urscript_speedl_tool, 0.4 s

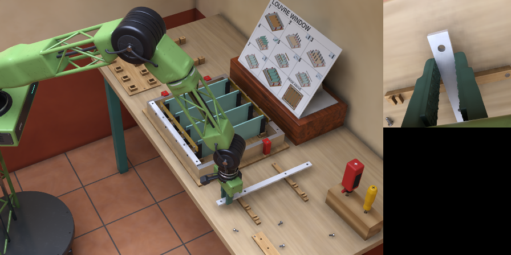R 109 1472 1187, 0 100 0, -47 0 88, 19. Base. Camera 1493, 0 69 73, 100 1 0

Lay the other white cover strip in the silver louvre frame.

speedl(in_tool([0.000, 0.000, -0.042, 0.00, 0.00, 0.00]), a=5)
rq_move(254)
set_base([0.000, 0.000, 0.000])
